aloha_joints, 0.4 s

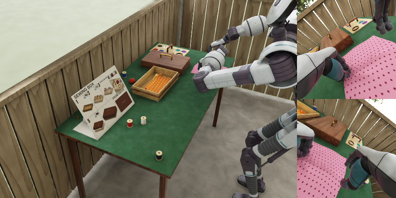R joints 86 95 -85 116 54 -36 47, 569 -548 76, 0 3 -100, 100 -10 -1, 52, tips 21 22 153, 30 94 155, 5 94 155. L joints 85 -6 -88 89 22 -92 86, 590 -348 21, 0 -1 -100, -100 9 0, 0, tips 22 -52 153, 30 -64 155, 5 -61 154. Torso joints 451. Base. Camera 118 1625 1158, 36 -73 -58, -89 -45 1
[1.477, -0.102, -1.538, 1.559, 0.378, -1.610, 1.507, 0.00, 0.022, -0.052, 0.153, 0.030, -0.064, 0.155, 0.005, -0.061, 0.154, 1.509, 1.651, -1.488, 2.024, 0.938, -0.635, 0.823, 0.44, 0.021, 0.022, 0.153, 0.030, 0.094, 0.155, 0.005, 0.094, 0.155, 0.451, 0.000, 0.000, 0.000]

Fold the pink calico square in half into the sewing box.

[1.491, -0.106, -1.516, 1.576, 0.390, -1.638, 1.495, 0.00, 0.023, -0.073, 0.145, 0.029, -0.050, 0.149, 0.006, -0.054, 0.151, 1.509, 1.650, -1.488, 2.023, 0.938, -0.635, 0.823, 0.44, 0.022, 0.021, 0.154, 0.030, 0.094, 0.155, 0.005, 0.094, 0.155, 0.451, 0.000, 0.000, 0.000]
